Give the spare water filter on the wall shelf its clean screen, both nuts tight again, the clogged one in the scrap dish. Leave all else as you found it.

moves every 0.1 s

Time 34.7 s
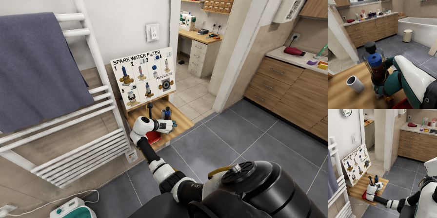C544 R508654383505571570600500492054t516512624i524580625m506581625r490540560l479540554e515631282 E465543

R507499500501446500500r500501497l500501498
R506499501501445500500
R505499502501447500500
R504498503501451500500t499515499i500493500m500493499r500501499l500501498
R503498503500456500500
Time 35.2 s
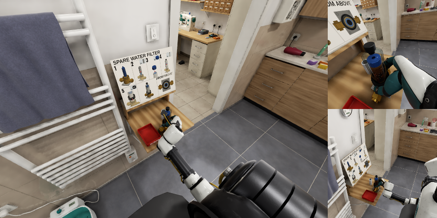C544 R509654384453571553575500567054t516511625i524579625m507580625r490541557l478541552e551634272 E465543

R501498502500459500500
R501499502500463500500t499515498i499493499r500501499
R501499502500467500500
R501499503499470500500
R500499502499472500500
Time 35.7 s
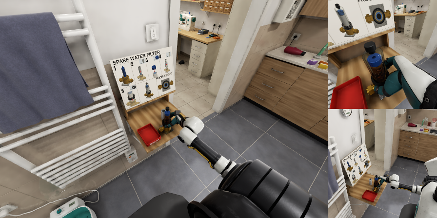C544 R508654384430571511515500599054t515512624i524580625m507581626r490542556l478541551e577621283 E465543

R500499502500474500500
R500499502500475500500
R500499503500475500500
R500499503499473499500
R500499503499470499500
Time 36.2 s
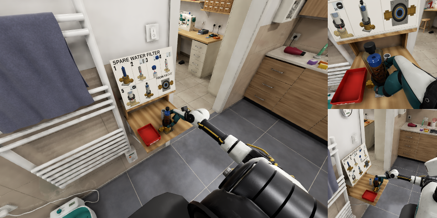C544 R508654385432571480471500596054t515512624i524580625m507581625r490542556l478541551e582611298 E465543

R499499503500466500500
R498498503500466500500
R498498503500468500500
R498498502500471500500t499510500i499494500m499494499
R498498500500479500500t500503500i500498500m500498500
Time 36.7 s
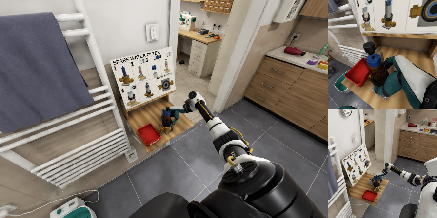C544 R508654385452571448426500568054t516511624i524580625m507580625r490542556l478541551e562608317 E465543

Rt500499500i500502500m500502500
R502498498500503499500t500497500i500504500m500504500
R503498497500513499500t499496500i500506500m500507500
R503498496500523499500t499494500i500508500m500507500r500498503l500499501
R502498495500530500500t499496500i500505500r500498506l501498505
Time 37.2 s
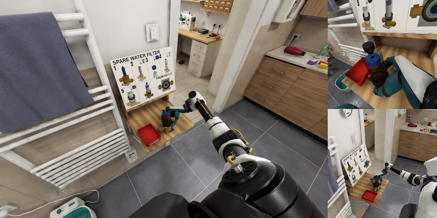C544 R509654385449571452432501573065t516506625i524586625m507587626r490542556l478541551e566609313 E465543

R502498494500533500500t499499500i499503500l500499504
R501498494501533501500m499501500l501499506
R500498495501531501500r500500502
R499498495500528501500r500500502l501499504
R499498496500526501500r500500502l500500502
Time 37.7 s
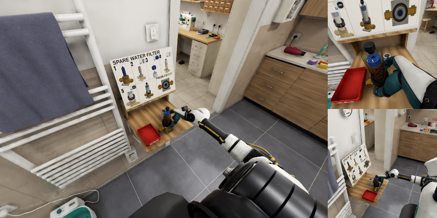C544 R509654384432571485479500598069t515505625i524589625m506589626r490540563l479539558e583611295 E465543

R498499496500525501500r500500502
R498499496500525500500r500500502l500500501
R498500496500526500500
R499500496500528500500
R498500496500530500500
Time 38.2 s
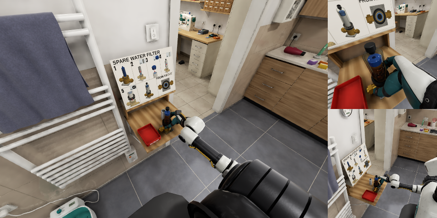C544 R508654383431571516523500597069t515505625i524589625m506589626r490540565l479539560e576623281 E465543

R497500496500535500500
R496500497500539500500
R496501497499543499500
R495502497499547499500
R493502496499550500500t500503500i500497500m500497500
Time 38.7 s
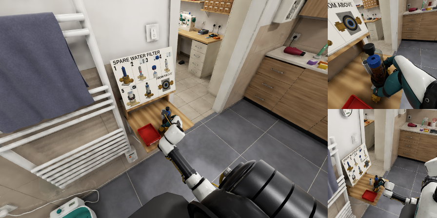C544 R509654384456571555579500562069t515505625i523589625m506589626r490540566l479539560e545636270 E465543

R491501497499554500500t500504500i500495500m500495500
R490500498499556499500t500504500
R490499500499554499500t500504500i500495500m500495500
R491499500499549499500t500504500i500495500m500495500
R494498500499538500500t500504500i500495500m500495500
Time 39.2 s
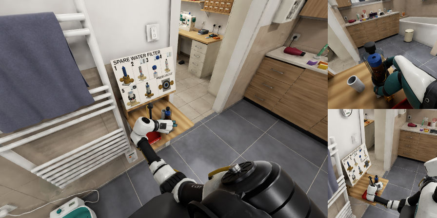C544 R508654384515570569597501478057t515510625i524582625m506583626r490540566l479539560e512629286 E465543

R496497499499524500500t500504500i501500500m500500499
R498497498499511500500t500499500m500499500
Rt501505500i500497500m500496499l500500499
R500498498499495500500t501510499i499493499m500493499r500500497l501500497
R501499498499484500500t501515498i499492499m500492498
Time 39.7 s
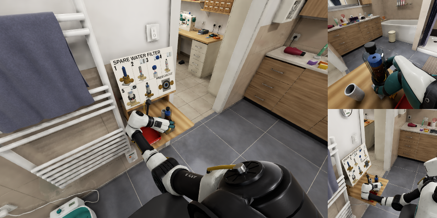C544 R508654383529571564591500459055t515512625i524581625m506582625r490540565l479539559e506624293 E465543

R503499498500471500500r500500497
R505499497500460500500t500515499i499492500m500491499r500500497l501500497
R507498498500452500500
R508499500500446500500r500500497
R507499501501445500500t500515498m500492499r500500497l500500498
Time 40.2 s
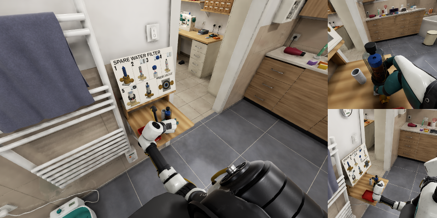C544 R509654384482572567597501526053t516512625i524580626m506580625r491540560l480539555e527635274 E465543

R506498502501447500500
R505498503501451500500
R503498503500456500500t499516498m500494499r499501498l500501499
R502498503500459500500
R502498503500463500500
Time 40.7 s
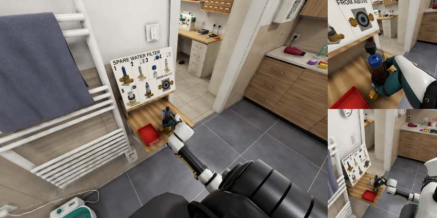C544 R508654384438571533547500588053t515512625i524580626m506581626r490541557l479540552e564630275 E465543

R502498503500467500500r500501499l500501499
R502499503499470500500
R501499503499472500500
R501499503499474500500m500492498r500502499l500501499
R501499503500476500500
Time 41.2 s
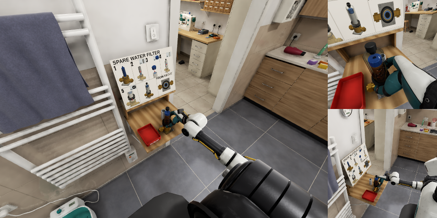C544 R508654384430571501502500600053t515512624i524580626m506581626r490541557l478541552e581616289 E465543

R501499503500475500500
R501499503499474500500
R500499504499470499500
R499498504500467499500
R499498504500466500500
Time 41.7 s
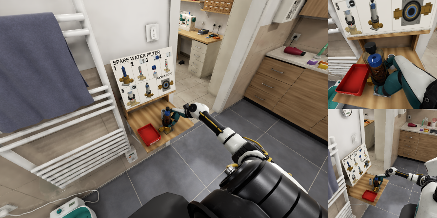C544 R508654385439571466452500588053t516512625i524580626m507581625r490543556l478542551e577610305 E465543

R499498504500468500500
R498498503499471500500t498511499i500495499m499495499
R498497502499479500500t499504500i500498500m500498500
R499497500500488500500t499499500i500501500m500501500
R500497500500494499500t500498500i500504500m500504500
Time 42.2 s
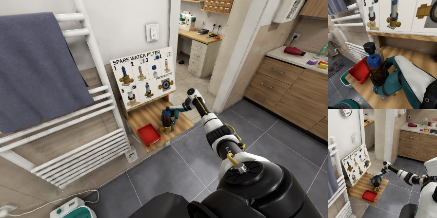C544 R508654385457571444421499561055t517510625i524580626m507581625r490543556l478542551e557606320 E465543

R501497499t499496500i500506500m500506500
Rt499493500i499509500m500508500r500498504l500498504
R500498498500500500500t498494500i499506500m500505500r500499504l500499503
Rt499498500r500498507l501498506
hold
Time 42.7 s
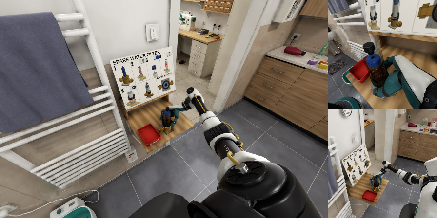C544 R508654385458571443419500559071t515503625i524589626m507589625r490541560l478540554e555605321 E465543

R500497498500504500500i500499500r500500504l500500503
R501498497500511500500r500500502l500500502
R503498496500520500500r500500502l500500502
R503498495500527500500
R503498494500532500500r500500502
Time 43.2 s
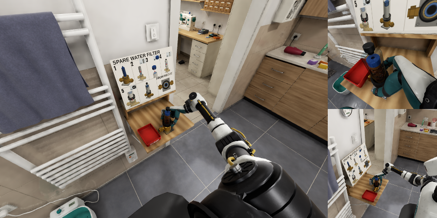C544 R509654385446571455436501577069t515505625i524589626m507589625r490541565l478539559e569609311 E465543

R501498494500533500500
R500499494500532500500
R499498495500530501500
R499498495501527501500
R499498496501525501500
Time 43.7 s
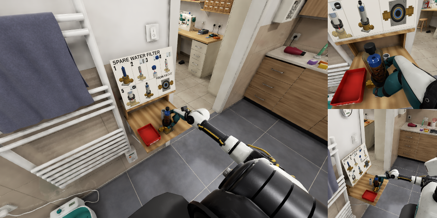C544 R509654384431571488483500599069t515505625i524589626m507589625r490541566l478539559e583612294 E465543

R499499496500525500500
R499500496500525500500
R498500496500527500500
R498500497500530500500
R498499497500532500500
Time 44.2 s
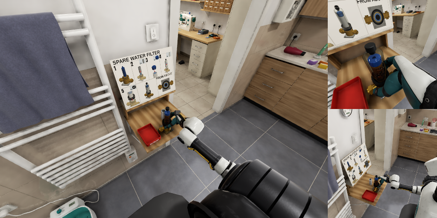C544 R508653383432571519528500596069t515505625i524589626m506589625r490541566l478539559e574624280 E465543

R497500497500536500500
R496501496500540500500
R495501496499545500500
R494502496499550499500
R492501497499554499500t500503500i500496500m500495500
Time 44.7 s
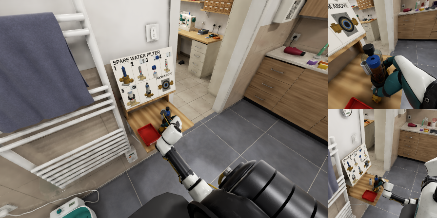C544 R509653383460571559583500556069t515505625i524589626m506589625r490541566l478539559e541636270 E465543

R490501498499556499500
R490500499499556500500t500503500i500496500m500495500
R491499500499552500500t500503500i500496500m500495500
R492498500499545499500t500503500i500496500m500495500
R495497500499530499500t500503500i500496500m500495500
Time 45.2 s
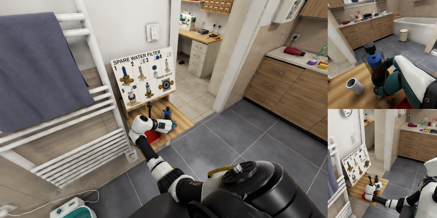C544 R508654383521570568595501470058t515509625i524582626m507582625r490541566l478539559e510627289 E465543

R497497499499516500500t500503500i500495500m499500500
Rt500504500i500501500m500500499
R498497497499499500500t500499500i500500499m500499500
R500498497500489500500t500504499i500497499m500495499r500500499
R502499497500477500500t500510499i499493499m500493499r500500497l501500497
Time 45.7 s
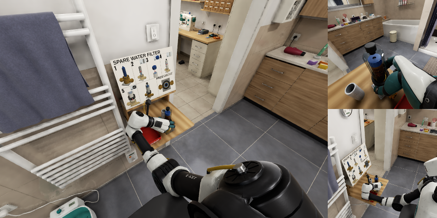C544 R508654383527571565593500462057t515511625i524582625m506583625r490541566l478539559e507625292 E465543

R505499498500464500500t500514499i499491500m500492499
R506498499500455500500t500513499r500500497
R507498499500448500500t500514499i500491500m500491499r500500497l501500498
R507499501501445500500l500500498
R506498502501446500500r500500497l500500498
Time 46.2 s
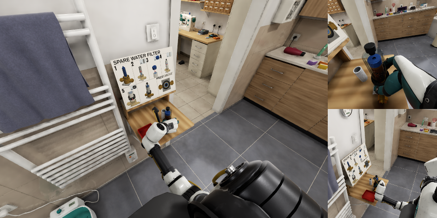C544 R509654384474571565593501537053t516511625i524580626m507580625r490541562l479539555e532636272 E465543

R505498503501450500500r500500497l500500498
R503498503501453500500
R502498503500457500500t500515498i499493499r499501497l500501498
R502498503500460500500
R501498503500465500500
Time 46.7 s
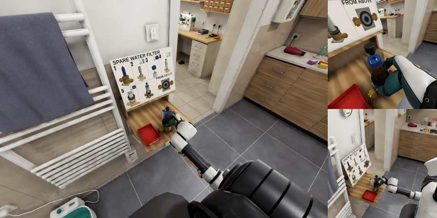C544 R508654384435571528540500592053t516512624i524580626m507581625r490541558l479540552e568628277 E465543

R501498503500469500500r500501498l500501499
R501498503499472500500
R501498503499474500500
R500498503500475500500
R500499503500475500500
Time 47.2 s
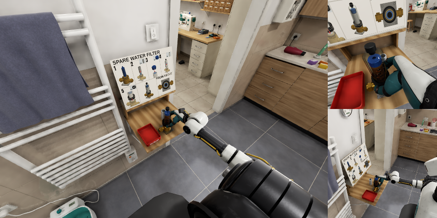C544 R508654384430571495492500600053t515512624i524580625m506581625r490542556l478541551e582614290 E465543

R500498503500474500500
R500498503499472499500
R499498504499469499500
R498498504500466500500
R498498503500467500500
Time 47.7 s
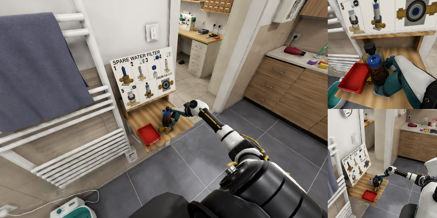C544 R508654385441571461445500584053t516512624i524580625m507581625r490542556l478541551e574609307 E465543

R498498503500469500500t499513499m499493499r500501500
R498497501500476500500t499506500i500497500m500497500
R499497500500485500500t499500500i500501500m500501500r500499500
R501498499500498499500t500498500i500503500m500503500r500499500
R502498498499510499500t500496500i500505500m500505500
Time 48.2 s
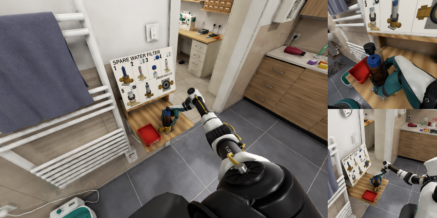C544 R508654385456571445421499562057t517509624i524581626m507581626r490542556l478541551e558606319 E465543

R503498496500521499500t499494500i500508500m500508500r500499502l500499502
R503498495500528499500t499495500m500506500r500499506l500499503
R502498494500532500500t499498500
R501498494500533501500l501499505
R500499494500532501500r500500502
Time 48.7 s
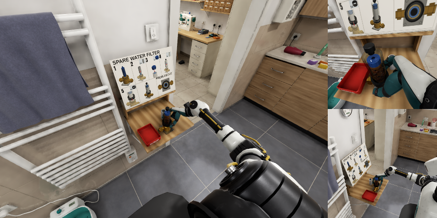C544 R509654385437571469457500590069t516504625i524589626m506589626r490540562l478540555e579609303 E465543

R500499495500529501500r500500502l501499504
R499498496500527501500r500500502l500500502
R499498496500525500500r500500502l500500502
R498499496500525500500r500500502
R498500496500525500500
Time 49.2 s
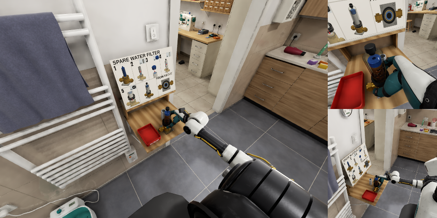C544 R509653384430571501501500600069t515505625i524589626m506589626r490540565l479539559e582616288 E465543

R498500496500527500500
R498500496500530500500
R498500496500533500500
R497500496500537500500
R496501497500541499500
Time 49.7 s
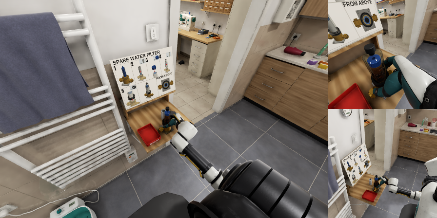C544 R509653383439570536551500586069t515505625i524589626m506589626r490540566l479539560e563631274 E465543

R495501497499545499500
R493501497499550500500
R492501497499553500500t500504500i499495500m500495500
R491501498499555499500
R490500499499555499500t500504500m500495500
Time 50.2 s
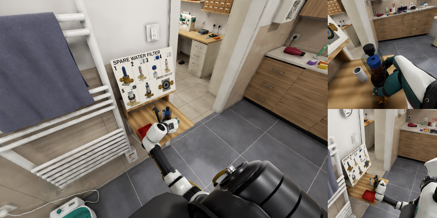C544 R509654383486571569598501519063t515507625i524585626m506585626r490540566l479539560e524635275 E465543

R490499500499552499500t500504500i500495500m500495500
R492498500499543499500t499504500m500495500
R495497499499529499500t499504500i500495500m500499500
R497497498499515500500t500504500i500501500
Rt500503500i500498500m500497499
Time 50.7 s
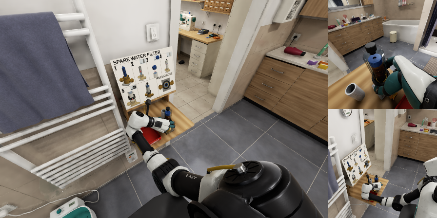C544 R508654383530571564591500458056t515511625i524582626m507583626r490540566l479539560e506623293 E465543

Rt501508499i500496499m500494498r500500498l500500498
Rt501513499i499492499m500491498r500500497l501500497
Rt501514498
Rt501515499i499492500m499491499r500500497l501501497
R500498498500493500500r500500497
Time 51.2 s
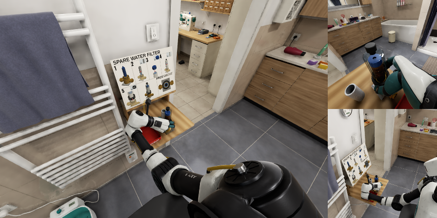C544 R508654383530571564590500457054t515513624i524581625m507582625r490540563l479539557e506623294 E465543

R501498497500482500500l500500498
R504499497500468500500t501514498i499491499r500500497l500500498
R506499498500458500500
R507499499501451500500t500514498r500501497l500501498
R507499500501446500500
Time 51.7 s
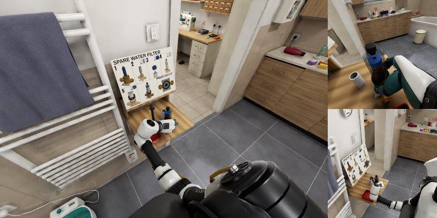C544 R508654384492571570599500511053t516512625i523580625m506581625r490540559l479540553e521634277 E465543

R507498501501445500500
R506498502500447500500i500493499m500493499r499501498l500501498
R504498503500451500500
R503498503500456500500
R502498502500459501500
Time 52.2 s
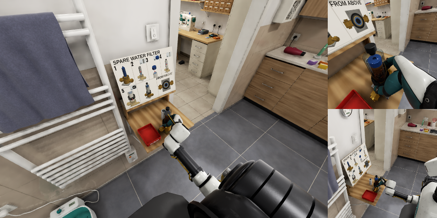C544 R508654384445571544562500578053t516512624i524580625m506580625r490542556l478542551e559632273 E465543

R502498502500463501500
R502498503500467500500
R501498503500471500500
R501498503500473500500
R501498503499474500500t499515498r500501500
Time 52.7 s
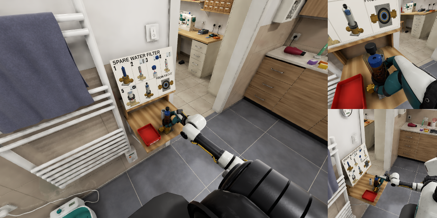C544 R508654384430571506509500600053t515512624i524581625m506581625r490542556l478542551e580618286 E465543

R501498503499475500500
R501498503500475500500
R500498503500473499500
R500498504500470499500
R499498504500466500500
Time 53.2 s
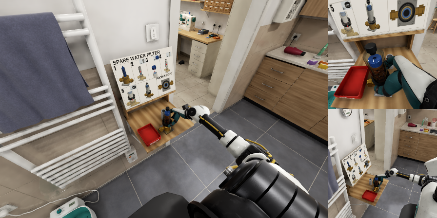C544 R508654385436571472460500592053t515512624i524580625m506581625r490542556l478542551e580610302 E465543

R498498504500466500500
R498498504500468500500
R498497502499473500500t499509499i499495500m500495499
R499497501499481500500t499502500i500499500m500499500
R500497500500492500500t500499500i500502500m500502500
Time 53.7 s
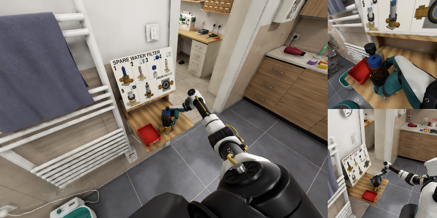C544 R508654385456571445422500562055t516511624i524580625m507581625r490542556l478542551e558606319 E465543

R502497499500505499500t500497500i500504500m500505500
R503497497500517499500t499494500i500509500m500509500r500499501l500499501
R504498496500526500500t499494500i500507500m500507500r500497503
R503498495500531500500t499496500r500498506l501498505
R502498494500532500500t499499500l501499504
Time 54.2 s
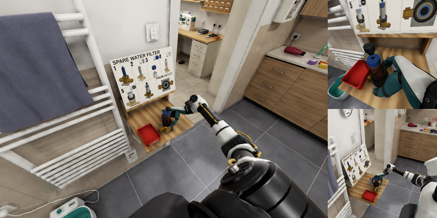C544 R509654385443571460443501582070t515504624i524589625m507589625r490540559l478540553e573609308 E465543

R500498494500532500500l501498504
R499499494500531501500t500501500m500499500r500500502l500500504
R499498496500528501500r500500502l500500504
R499498496501526501500r500500502
R499498497501525501500r500500502
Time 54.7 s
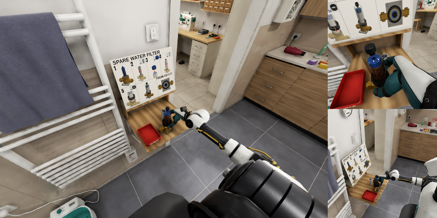C544 R509653384430571493490500599069t515505624i524589625m507589625r490540564l478539559e583613292 E465543

R498499496500525500500r500500502
R498500496500526500500
R498500496500528500500
R498500496500531500500
R497500497500536500500
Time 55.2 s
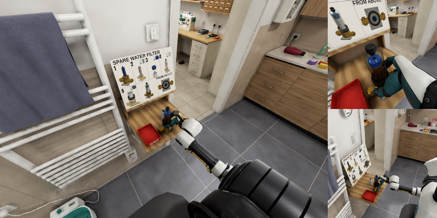C544 R509653383433571521530500595069t515505624i524589625m507589625r490540566l478539560e571626278 E465543

R496500497500540500500
R495501496499543500500
R494501496499548500500
R493501497499551499500t500505500i499494500m500495500
R491501498499555499500
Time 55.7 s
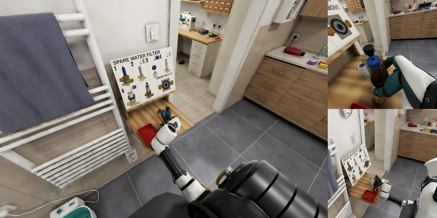C544 R509653383469570564590500544067t515505624i524588625m507588625r490540566l478539560e535636271 E465543

R490500499499556500500i500494500m500495500
R490499500500553500500t500504500i500495500m500495500
R492498500499548499500t500504500i500495500m500495500
R495498500499534499500t500504500i500499500m500499500
R496497499499520500500t500502500i500499500m500499500
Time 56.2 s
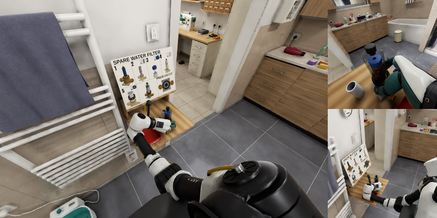C544 R508653383526570566593500464056t515511624i524581625m507582626r490540566l478539560e508625291 E465543

R498498498499508500500t501507500i500496500m500495499r500500499l500500498
Rt501512499i499493500m499492498r500500497l501500497
R500498497499492500500t501513499i499492500
R501498497499481500500t501515498i499491499m499491498r500500497l501501497
R503499497500467501500r500500497
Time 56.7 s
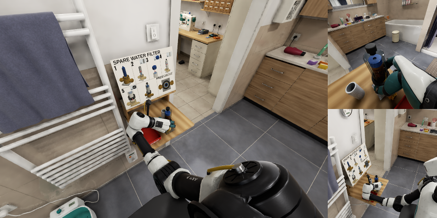C544 R508653383523571567595500467054t516512625i524580626m506581625r490540563l479540557e509626290 E465543

R505499497500457501500l500500498
R507498498500449500500r500500497l500500498
R507498500500445499500
R507498501501445499500t499515498i499493499r500501497l500501498
R506498501501448500500
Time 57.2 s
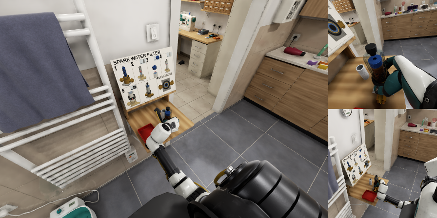C544 R509653384466571562588500548053t516511624i524579625m506580625r490540559l479540553e537636272 E465543

R504498502501451500500
R503498502500455500500m500494499r500501498l500501498
R503498502500459500500
R502498502500463500500
R502498502500467500500r499502499
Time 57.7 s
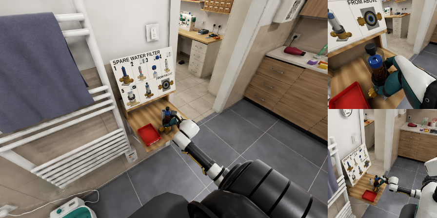C544 R508653384433571523532500595053t516512624i524580625m506581625r490541556l478542551e572626279 E465543

R502498502500470500500
R502498502500473500500
R501498502500475499500
R501498503500475499500
R501498503500474499500
